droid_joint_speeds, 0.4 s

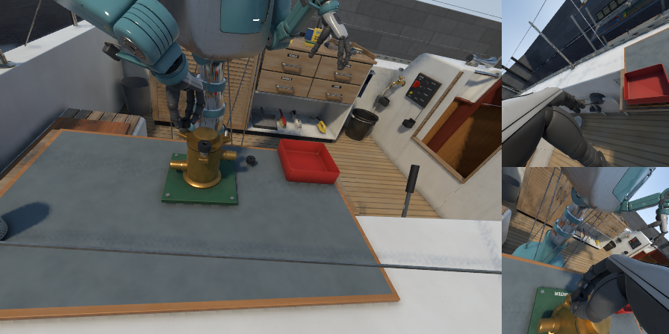R joints 10 64 -22 97 99 -80 -95, 315 -358 174, 0 0 -100, -25 97 -1, 24, tips 16 27 124, 24 66 126, 5 65 125. L joints 6 7 -15 143 -4 -107 15, 369 179 285, 0 0 -100, -100 0 0, 96, tips 15 12 123, 21 -106 124, 4 -106 125. Torso joints 374. Base. Camera 720 -654 464, -43 65 -63, 73 66 19

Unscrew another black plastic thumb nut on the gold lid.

[-1.32, 0.55, 0.66, 0.59, -0.06, 1.71, 1.58, 0.64, -0.002, -0.013, 0.000, -0.002, 0.013, 0.000, 0.003, 0.012, 0.000, 0.00, 0.00, 0.00, -0.01, 0.00, 0.00, 0.00, 0.00, 0.000, 0.000, 0.000, 0.000, 0.000, 0.000, 0.000, 0.000, 0.000, 0.000, 0.000, 0.000, 0.000]
